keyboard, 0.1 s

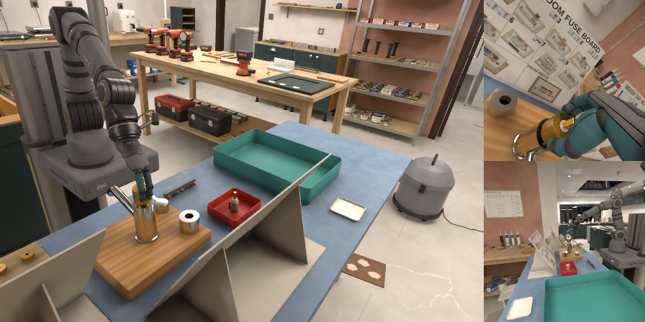R -196 388 562, 1 100 1, 47 1 -88, 33, tips 12 17 104, 20 63 105, 5 64 106. Base. Camera 560, 3 47 88, 100 -6 0

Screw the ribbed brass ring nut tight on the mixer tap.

> a1 e9 x16 thumb 1 1 -1 index 0 0 -1
